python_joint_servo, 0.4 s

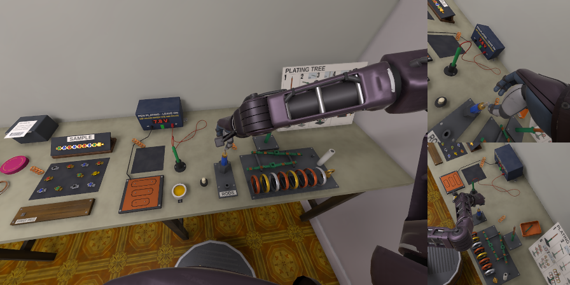R joints 118 28 -119 127 61 -52 82, 434 13 191, 0 0 -100, 86 51 0, 26, tips 13 20 104, 20 59 105, 5 59 105, -9 34 56, -18 33 51. Torso joints 666. Base. Head 7 51. Camera 127 7 562, 63 8 -78, 13 -99 0
arm.servo_j([2.052, 0.484, -2.071, 2.213, 1.057, -0.899, 1.436])
arm.gripper.move(0.026)
arm.move_thumb(0.013, 0.020, 0.104)
arm.move_index(0.020, 0.059, 0.105)
arm.move_middle(0.005, 0.059, 0.105)
arm.move_ring(-0.009, 0.034, 0.056)
arm.move_little(-0.018, 0.033, 0.051)
torso.move(0.666)
base.move(0.000, 0.000, 0.000)
head.move(0.129, 0.887)

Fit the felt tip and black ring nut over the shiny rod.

arm.servo_j([1.957, 0.296, -2.037, 2.278, 0.904, -1.046, 1.715])
arm.gripper.move(0.027)
arm.move_middle(0.005, 0.058, 0.105)
